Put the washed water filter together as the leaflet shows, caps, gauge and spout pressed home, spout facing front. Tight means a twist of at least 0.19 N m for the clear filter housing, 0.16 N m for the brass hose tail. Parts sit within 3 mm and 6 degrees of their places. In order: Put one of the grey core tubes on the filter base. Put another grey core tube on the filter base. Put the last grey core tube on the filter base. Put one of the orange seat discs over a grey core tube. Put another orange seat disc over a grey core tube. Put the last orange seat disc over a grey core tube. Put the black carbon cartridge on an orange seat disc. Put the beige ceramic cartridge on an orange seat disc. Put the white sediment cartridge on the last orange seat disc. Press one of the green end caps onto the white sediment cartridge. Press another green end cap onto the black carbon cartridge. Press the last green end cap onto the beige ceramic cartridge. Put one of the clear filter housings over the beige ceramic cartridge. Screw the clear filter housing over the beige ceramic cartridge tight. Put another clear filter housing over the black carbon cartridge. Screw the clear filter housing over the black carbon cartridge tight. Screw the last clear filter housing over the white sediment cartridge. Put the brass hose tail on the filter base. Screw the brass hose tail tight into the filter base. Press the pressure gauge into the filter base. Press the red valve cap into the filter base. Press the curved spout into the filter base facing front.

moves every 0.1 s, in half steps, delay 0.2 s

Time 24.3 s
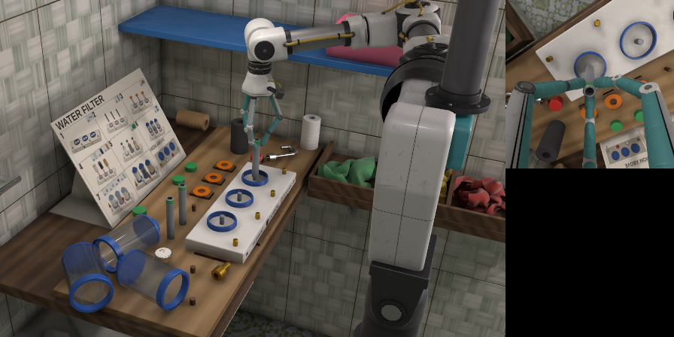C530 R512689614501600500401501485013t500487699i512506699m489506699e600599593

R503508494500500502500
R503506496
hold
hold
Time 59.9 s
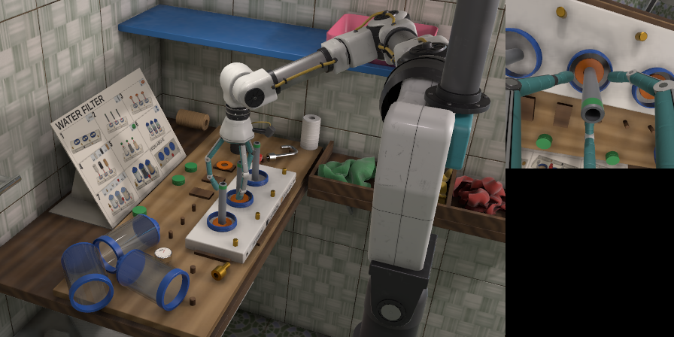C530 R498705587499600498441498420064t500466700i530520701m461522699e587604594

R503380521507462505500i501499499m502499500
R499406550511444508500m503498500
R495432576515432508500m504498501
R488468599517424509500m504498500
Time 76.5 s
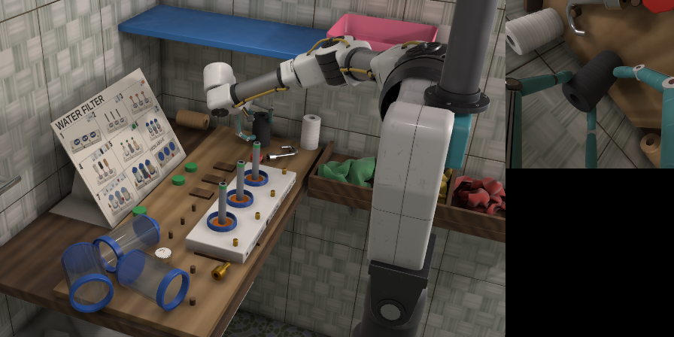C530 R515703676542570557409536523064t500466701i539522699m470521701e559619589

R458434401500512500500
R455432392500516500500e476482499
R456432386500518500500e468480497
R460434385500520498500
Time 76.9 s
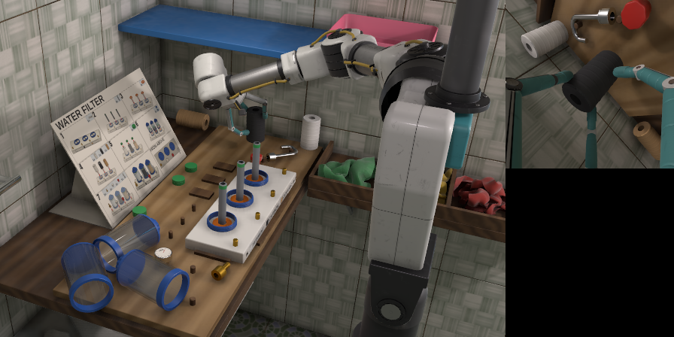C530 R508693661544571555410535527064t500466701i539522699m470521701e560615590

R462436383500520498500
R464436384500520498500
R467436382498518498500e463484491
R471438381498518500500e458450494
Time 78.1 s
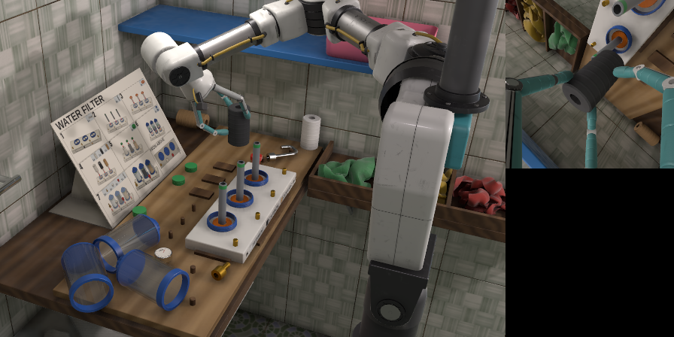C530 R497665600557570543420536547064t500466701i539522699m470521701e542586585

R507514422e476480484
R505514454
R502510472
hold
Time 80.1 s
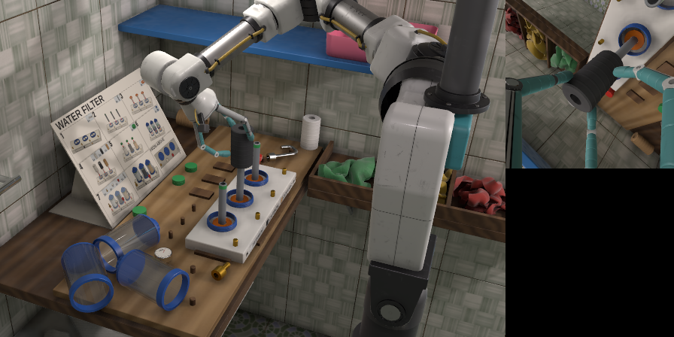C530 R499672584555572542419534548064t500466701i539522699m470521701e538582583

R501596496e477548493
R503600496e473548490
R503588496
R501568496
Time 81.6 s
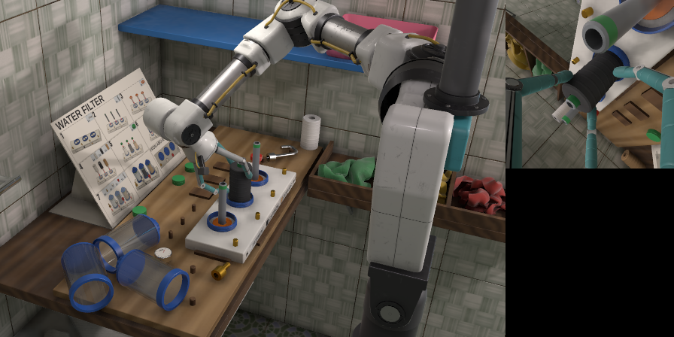C530 R499697584555572543419533549066t500465701i539522699m469522701e531594580

R480458483t500497500i503502500m497501500
R474448486500498502500t500489499i507504500m492502499
R472452500498494502500t500485499i511506500m488504499
R470466536495488503500t500483499i514508500m486505499
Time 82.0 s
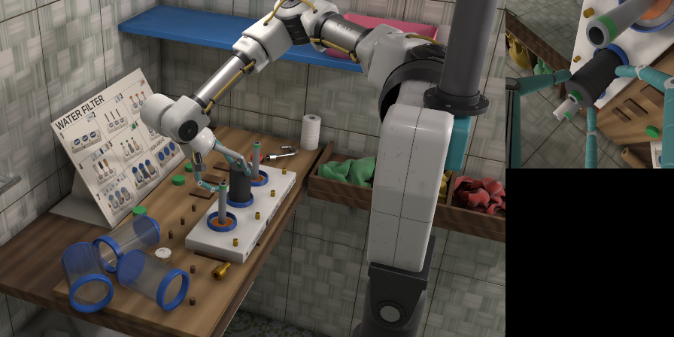C530 R497692582555572542419533548075t500460701i543525699m465524701e531592580

R469480572493484505500t500484499i515509500m485507499e519488511
R468496609493480509500t500484500i515509500m485507500
R469506629493476509500t500484500i514508500m485508500
R472516637492474511500t500490500i508505500
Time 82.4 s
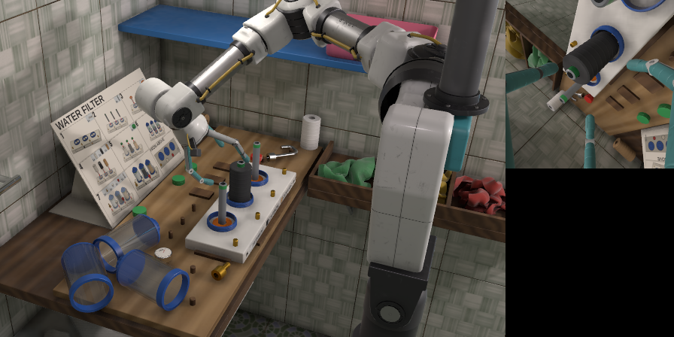C530 R491688593549575544414533540118t500437700i562536700m446531700e533589581

R473520642492472511500i502501500
R475526642494472511500i498499500e542534520
R476530640494470511500i497498500
R478536640495470509500i497498500
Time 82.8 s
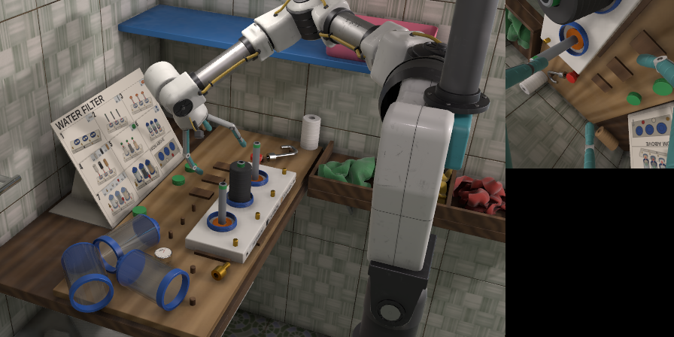C530 R485692617538580546408529525137t500427700i569540700m437536700e540592585

R478538638497470510500i496498500e519552507
R478544636497470510500i496498500
R479552632496470512500
R480560626498470512500
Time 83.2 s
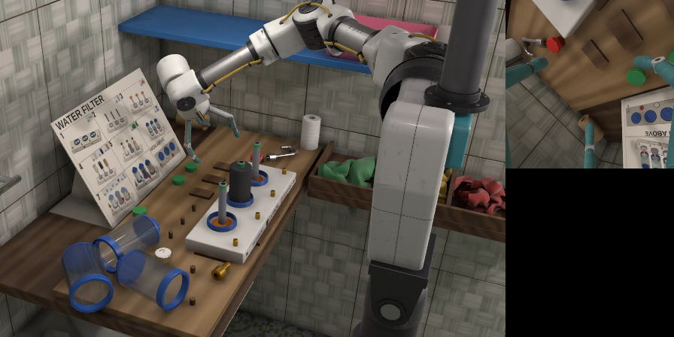C530 R480700641526583549404525508134t500427700i564537700m437537700e543600586

R482568613499472510500
R486568581501476508500
R493560549501482508500
R497540520
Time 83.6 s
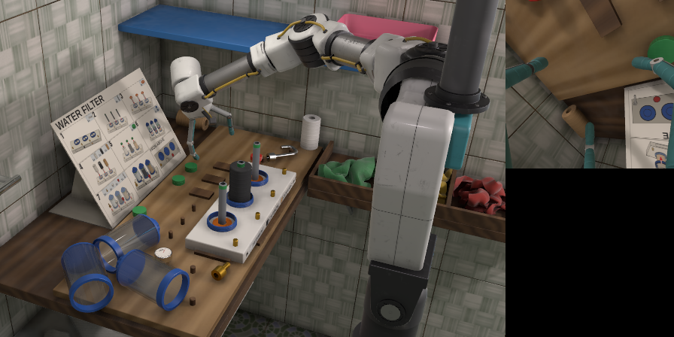C530 R476711662514585550402521492133t500427700i563537700m437537700e539610583

hold
Ri500503501
Ri501504501
hold
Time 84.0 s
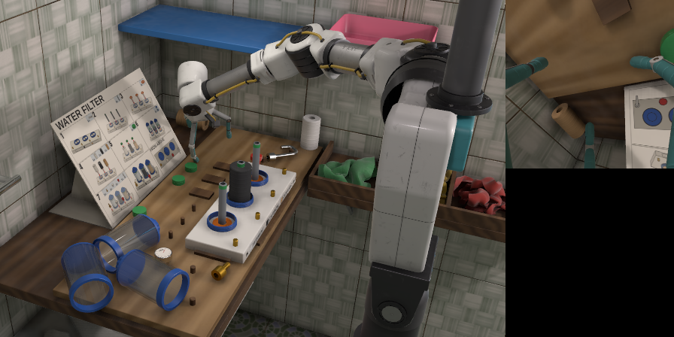C530 R474714664508587549402517487131t500427700i562533698m437537700e539613583

Ri501506502
Ri499501501
hold
hold
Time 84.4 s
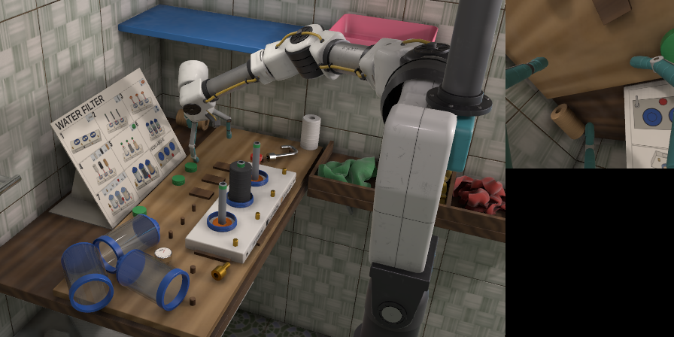C530 R474714664508587548402516487131t500427700i562534698m437537700e539614583

Ri499501501
hold
Ri499501501
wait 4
Ri499500501
hold
hold
Re492512497
R506512501
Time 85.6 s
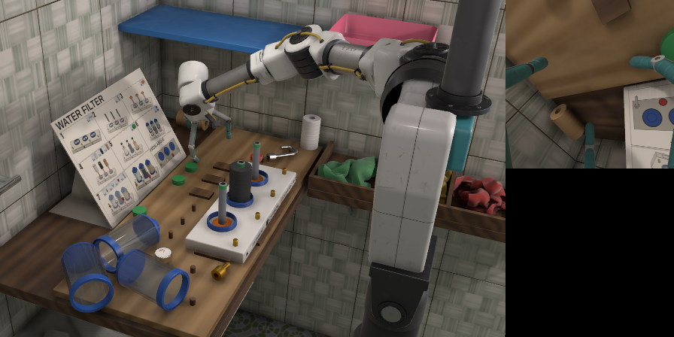C530 R474715664508587548402516487131t500427700i563533697m437537700e539614582

Re498516502
Ri500501501e502518502
Re503520505
Re503520507
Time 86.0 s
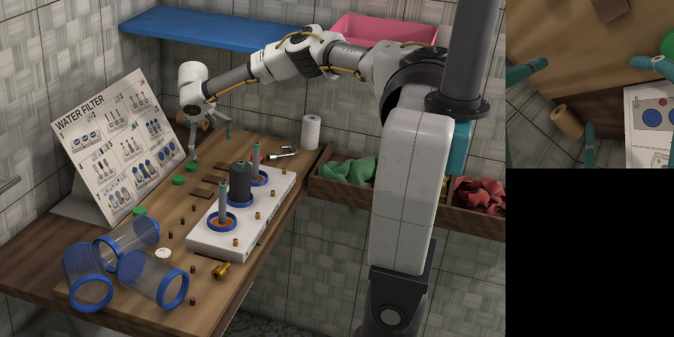C530 R474715664508587549402516487131t500427700i562532696m437537700e540614583

R506510501e505522507
Re505524507
Ri500500501e507526509
Re507526509
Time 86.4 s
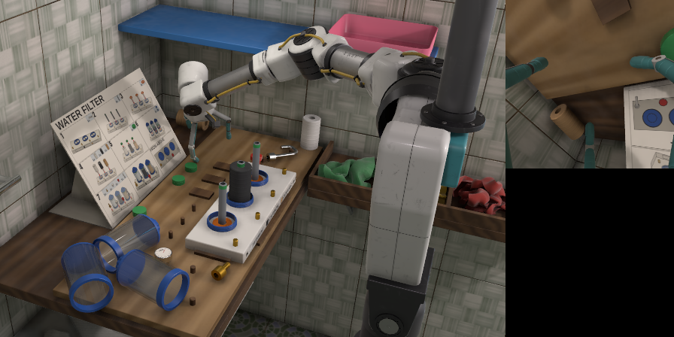C530 R474715664508587549402516487131t500427700i562533696m437537700e542616585

Re508528511
Re508528511
R506508501e510530512
Ri500500501e510532512
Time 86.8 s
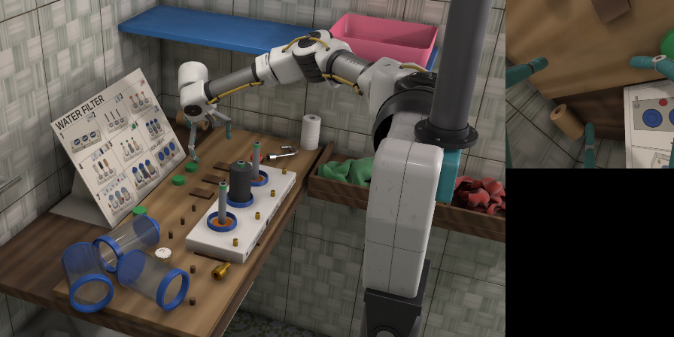C530 R474715664508587549402516487131t500427700i562533695m437537700e545619588

Re510534512
Re510534512
Re510536512
R504506501e510536512
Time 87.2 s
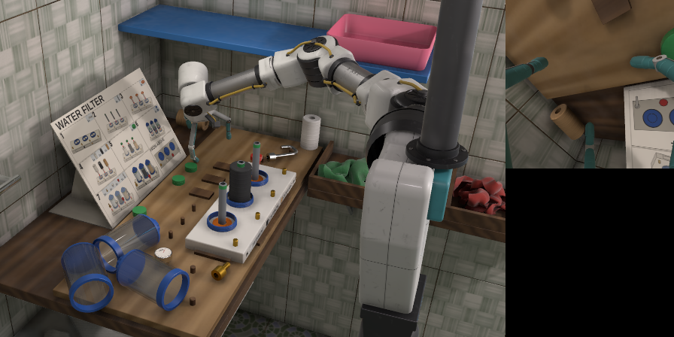C530 R474715664508587549402516487131t500427700i562533695m437537700e548623590

Ri500500501e510538512
Re510540512
Re508540511
Re508538511
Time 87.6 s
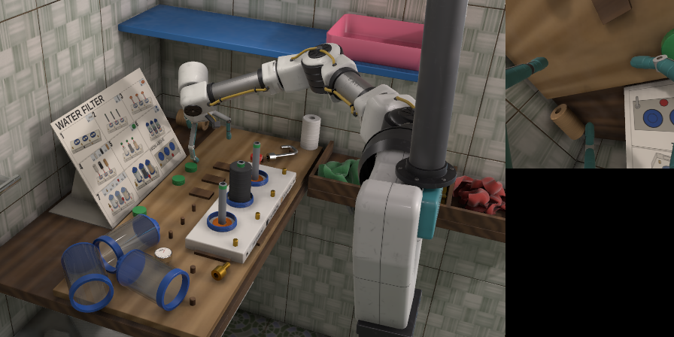C530 R474715664508587549402516487131t500427700i563533695m437537700e550628593

Re508540511
Re508542511
Re506542511
Re506542511
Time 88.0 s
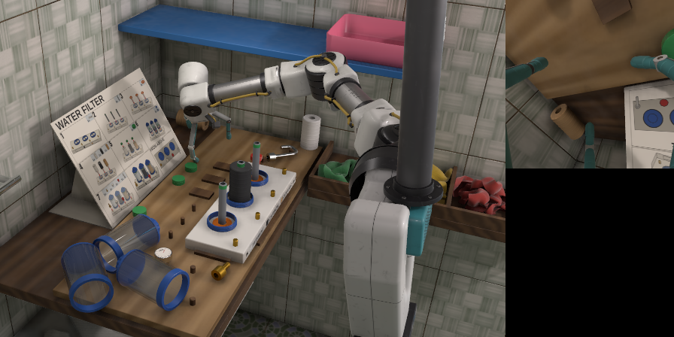C530 R474715664508587549402517487131t500427700i563533695m437537700e553634595

Re506544511
Re504546511
Ri500500501e504542511
Re503544510
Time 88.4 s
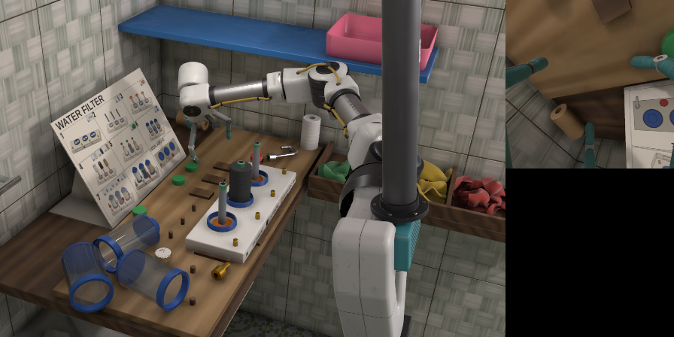C530 R474715664508587549402517487131t500427700i563533695m437537700e555641597

Re503546510
Re503546510
Re501548510
Ri500500501e501544510
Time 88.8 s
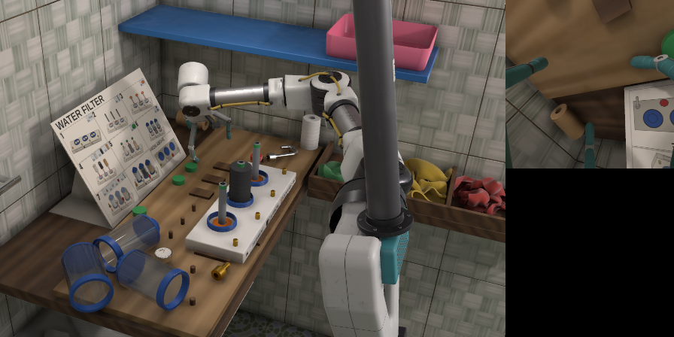C530 R474715664508587549402517487131t500427700i563533694m437537700e556648599

R504508499e501546510
Re498550512
Re496550512
Re495546509
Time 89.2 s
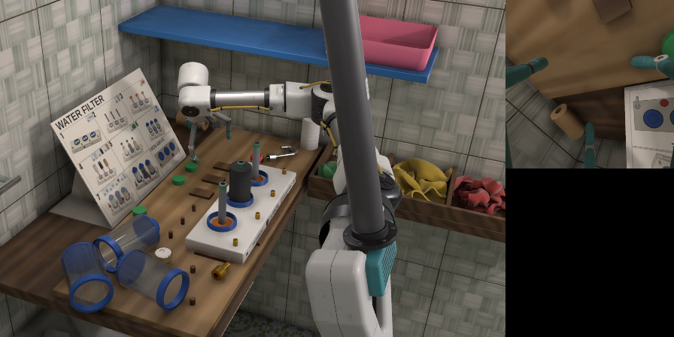C530 R474715664508587549402516487131t500427700i562533694m437537700e557655601

Ri500500501e495538507
Re493534507
R504508501
Ri500499501e493528505
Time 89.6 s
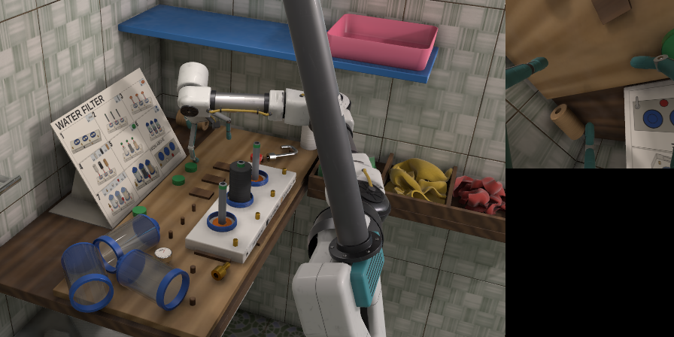C530 R475715664508587549402517487131t500427700i562534694m437537700e557661602

R504508501e493524505
Re497524504
hold
Ri500500501
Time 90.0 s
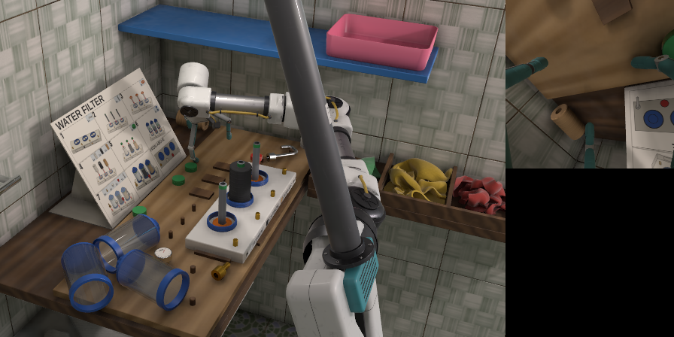C530 R474715664508587549402517487131t500427700i563533693m437537700e557665603

hold
hold
R502502498
R502496498
R502490498
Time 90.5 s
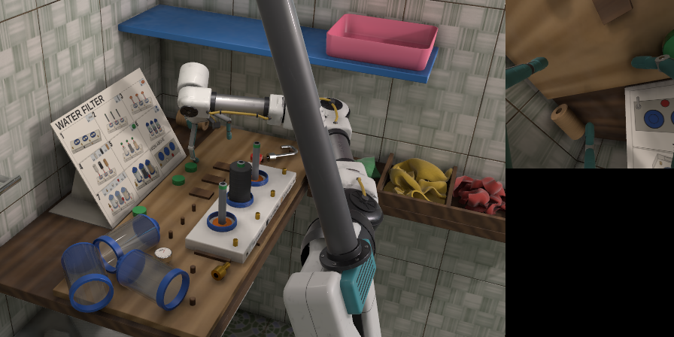C530 R475715665508587549402517487132t500427700i563534693m437537700e557665603

R502488498
R501488496
hold
hold
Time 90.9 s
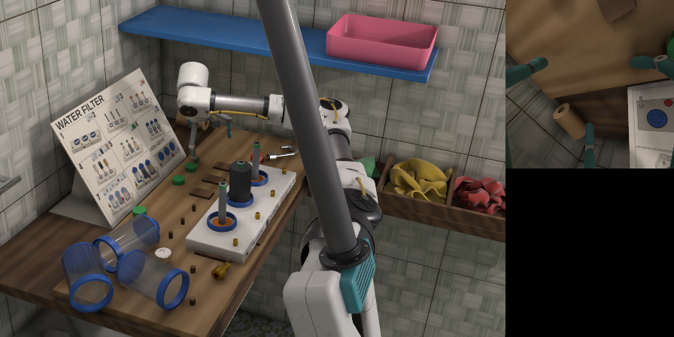C530 R475714665509586550402518488131t500427700i563533694m437537700e557665603

hold
hold
hold
hold
Ri492499503
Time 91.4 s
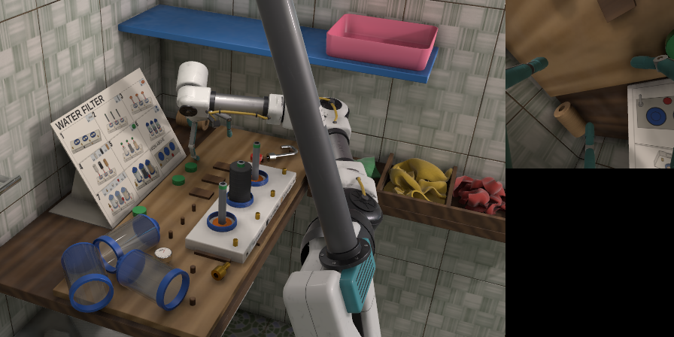C530 R475714665509586551402518488131t500427700i563533694m437537700e556665603

hold
Ri495499503
Ri494497503
Ri494496502
Ri492496502
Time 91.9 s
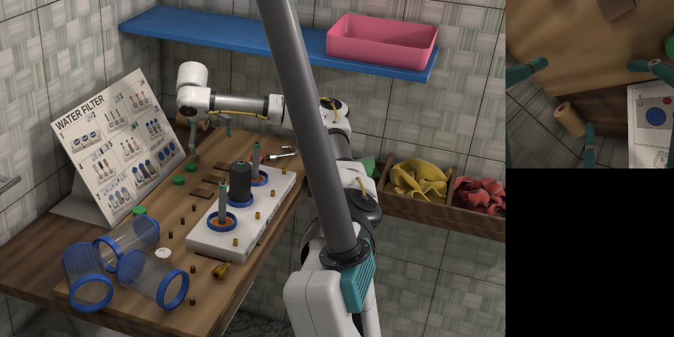C530 R475714665509586551402518488127t500427700i556532698m437537700e556665603

Ri492495502
Ri492495502
Ri491495501
Ri491495501
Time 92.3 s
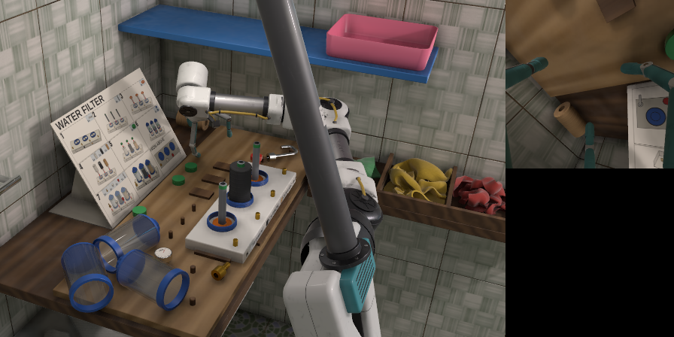C530 R475714665509586551402518488119t500427700i546526700m437537700e556665603

Ri491495500
Ri491495500
Ri491495500
Ri492495500
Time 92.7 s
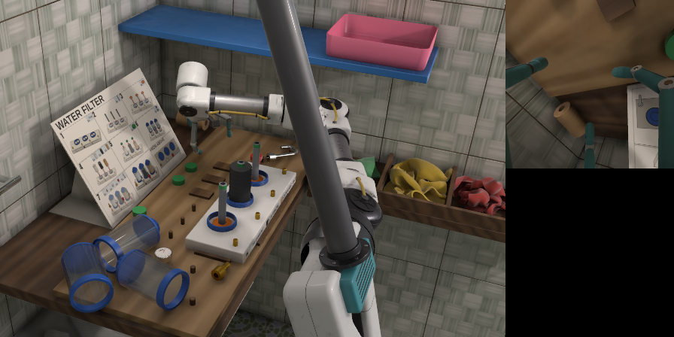C530 R475714665509586551402518488111t500427700i535520701m437537700e556665603

R499502496i492495500
R493510493i492496500
R487520492i492496500
R483524491502500498500i492496500
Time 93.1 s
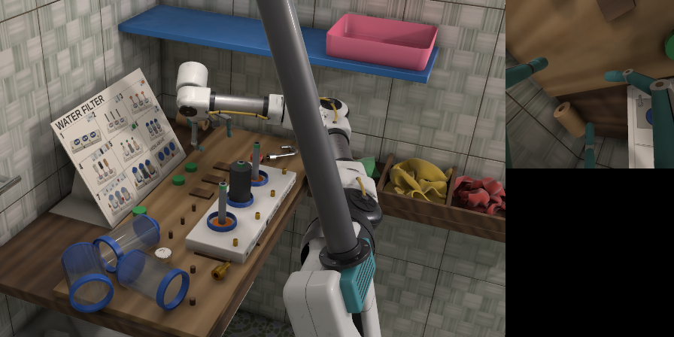C530 R475714665509586551402518488103t500427700i525514701m437537700e556665603

R487520492i492495499
Ri492495499
R497502495i492495499
Ri494497499
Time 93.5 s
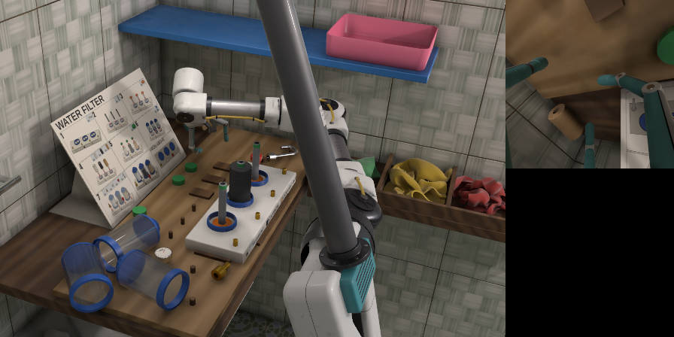C530 R472718664510585552403519488095t500427700i514508701m437537700e554666603

hold
hold
B500499500
B500491500
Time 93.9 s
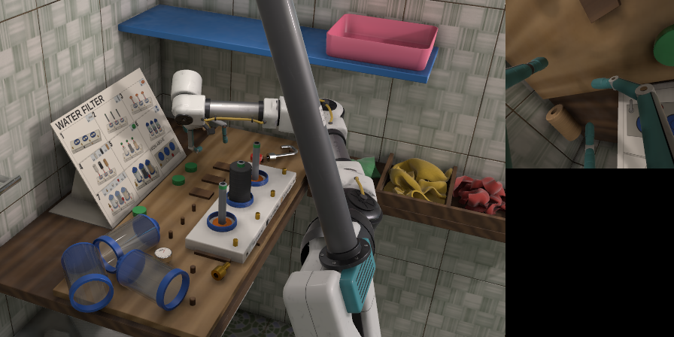C530 R472719664510585552403519488090t500427700i508505700m437537700e554666603

B501477500
B501462500
B501452500
B501450500
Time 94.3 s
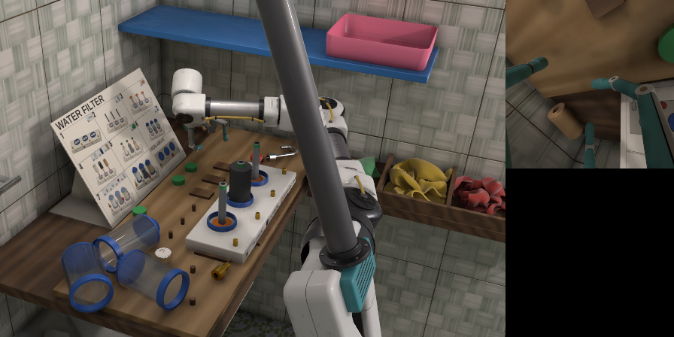C530 R473717668510585552403519488090t500427700i508505700m437537700e557666611

R504500503 B501456499
B501469499
B500486500
hold
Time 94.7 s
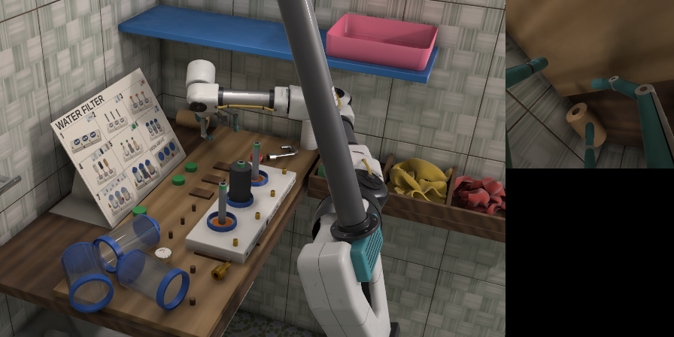C530 R482720690510586551402519488090t500427700i508505700m437537700e564666628

hold
hold
hold
hold
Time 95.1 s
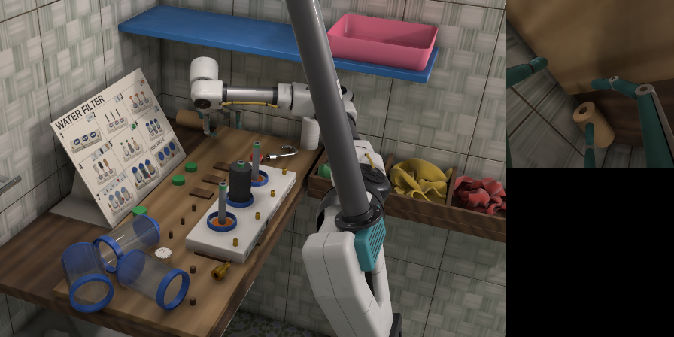C530 R481718688510585552403519488090t500427700i508505700m437537700e563666628

hold
hold
hold
hold
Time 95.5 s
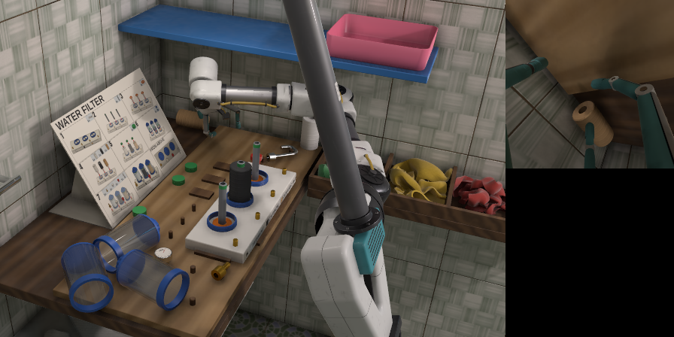C530 R481718690510585552402519488090t500427700i508505700m437537700e564666629

R485496504
R468498513
R453500519
R450500521500498502500
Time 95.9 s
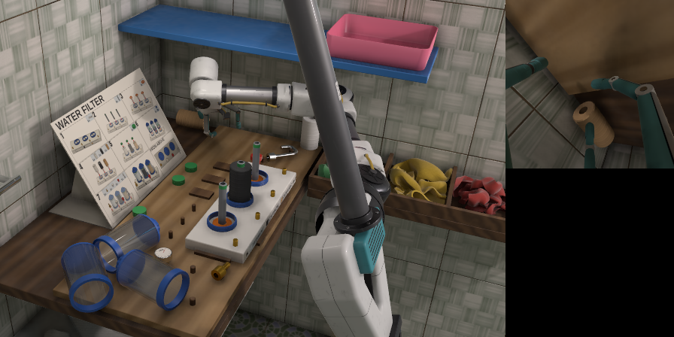C530 R480718690510585552402519488090t500427700i508505700m437537700e561666629

R450498521
R450496521
R448498521
R448500521500500500500
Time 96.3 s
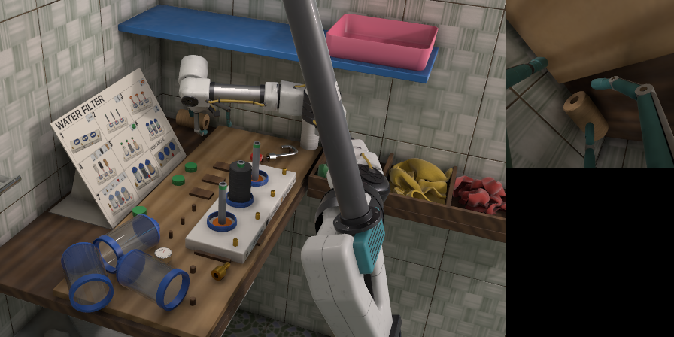C530 R472719694509585551402518488090t500427700i508505700m437537700e551665627

R450500523e426496479
R450498523498498502500
R452498521
R455496518
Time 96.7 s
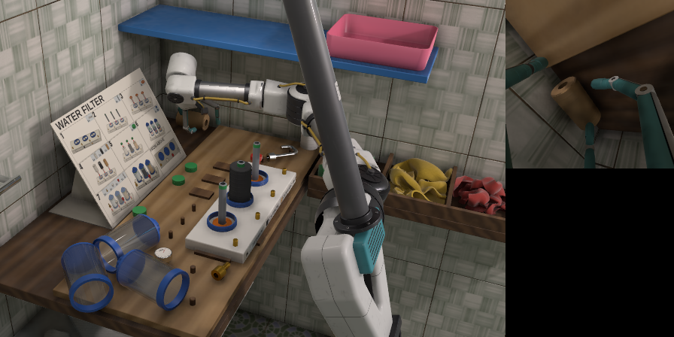C530 R463720699510586551402518487090t500427700i508505700m437537700e540664624

R470498512
R485498504
hold
hold
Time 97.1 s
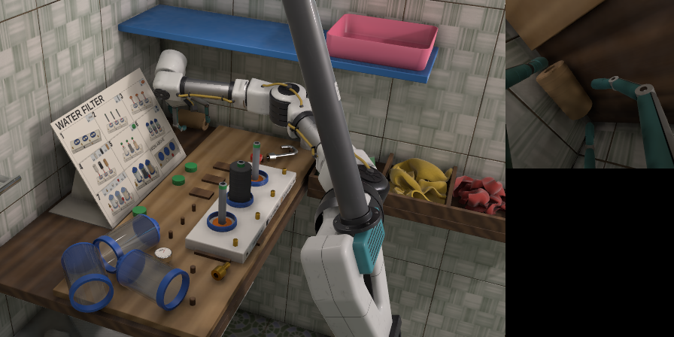C530 R455720702509586550402518486090t500427700i508505700m437537700e531664621

hold
R505500505
R510506514
R513510522
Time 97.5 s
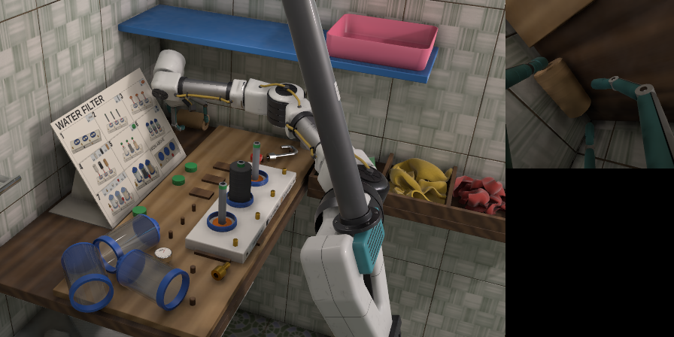C530 R455720702508586550402517486090t500427700i508505700m437537700e531664621

R513512522500502500500
R513510522
R513508520
R510504514
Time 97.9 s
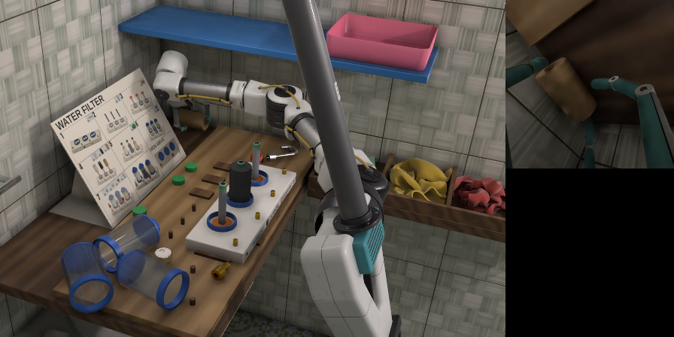C530 R457722707509586550402517487090t500427700i508505700m437537700e530665621

R507502505
hold
hold
hold
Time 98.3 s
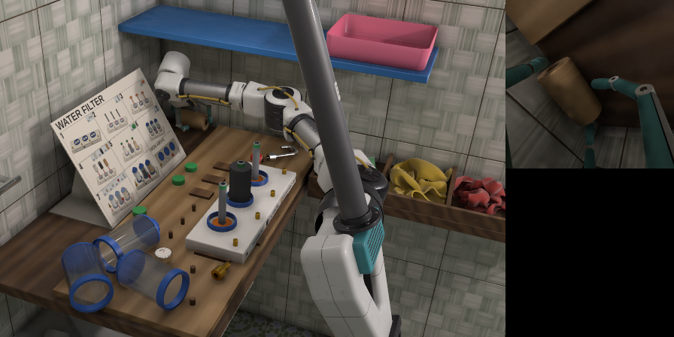C530 R458724709509586550402517487090t500427700i508505700m437537700e529666621

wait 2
Rt500518501m515491501
hold
Rt500516501m514492501
Rt500515499m513491500
Rt500517499m515488500
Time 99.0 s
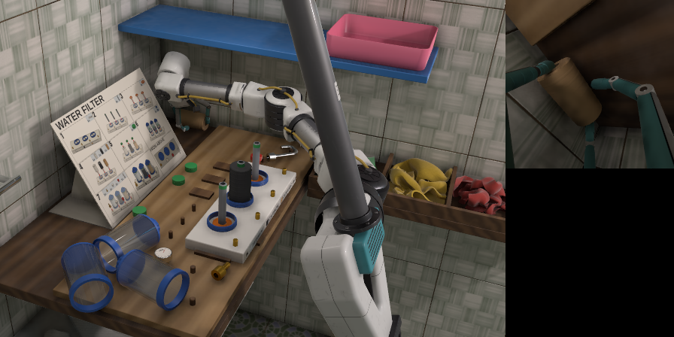C530 R458724709509586550402517487075t500440701i508505700m446533701e530666621

hold
Rt500512500m513484500
hold
hold
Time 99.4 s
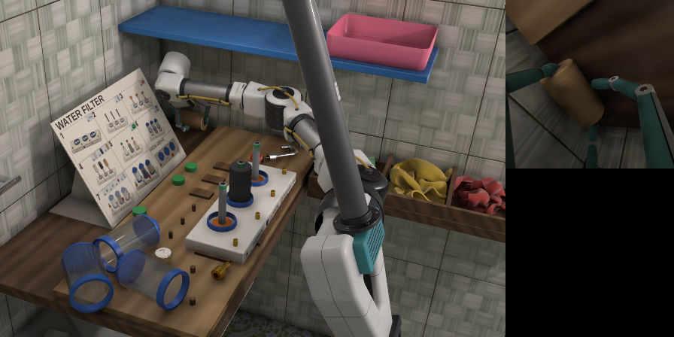C530 R458724709509586550402517487072t500444700i508505700m448536701e530666621

R501490492
R500482488502500500500
R498474486507500497500
R498466484513500496500
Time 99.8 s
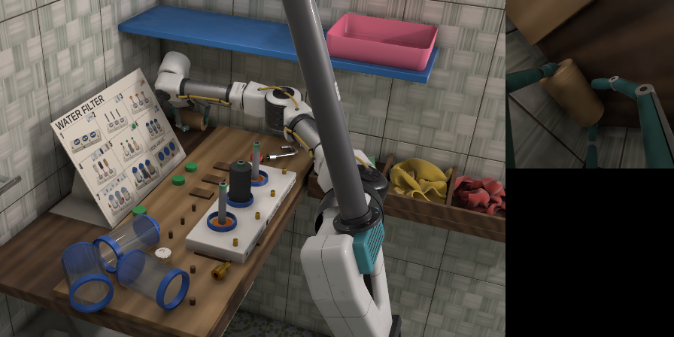C530 R458723708509586550402517487073t500444700i508505700m448536701e530666621

R497464481519500493500
R496464483522500491500e497492495
R498474486517500494500
hold
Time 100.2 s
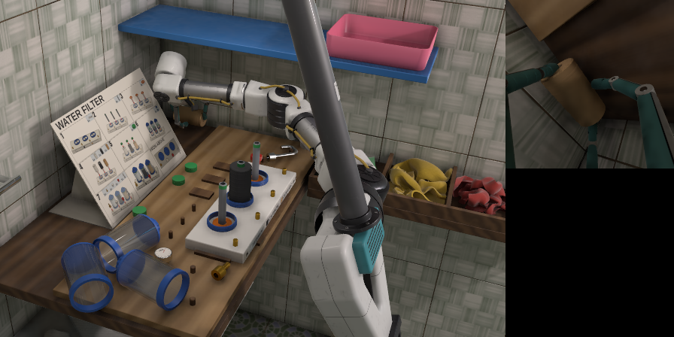C530 R457718707512581557403522489073t500444700i508505700m448536701e532664622

R501492494504500499500
hold
hold
hold
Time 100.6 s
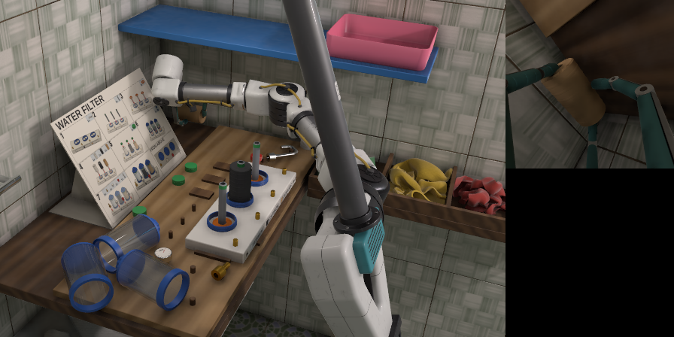C530 R457716706513578561403524490073t500444700i508505700m448536701e532664621

R519492479
R538488461500498500500
R554484445500496500500
R562482438500494500500
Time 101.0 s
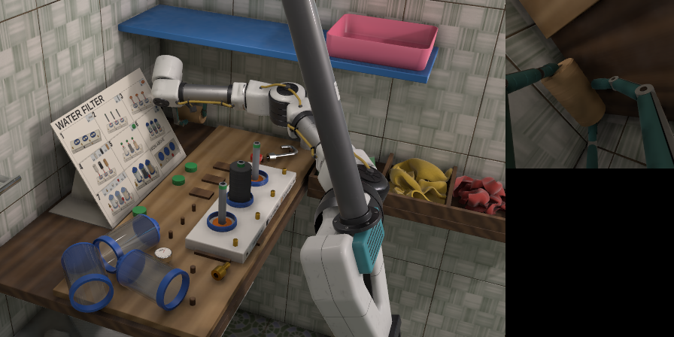C530 R459716704513578561403524490072t500444700i508505700m448536701e536663623

R562484434500494500500
R564484435
R564484435500496500500e575506513
R562484434500496500500e574504509
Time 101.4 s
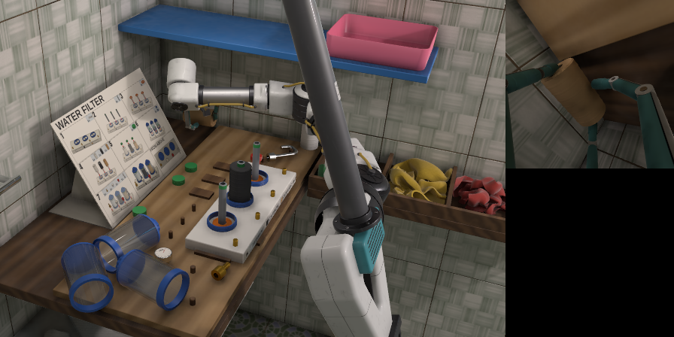C530 R469714694510578562404524486072t500444700i508505700m448536701e552664627

R562484432500494500500
R562484434
R558484438498496498500
R550486447
